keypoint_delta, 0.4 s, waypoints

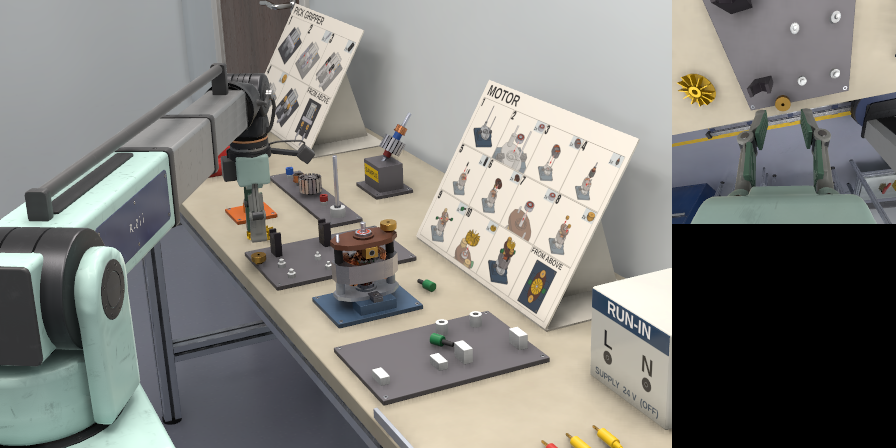R -172 665 1746, 0 100 -1, 21 0 -98, 43. Base. Camera 729, -2 36 93, 100 6 0

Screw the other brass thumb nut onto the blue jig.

R497543501502501500504501500 B500500500
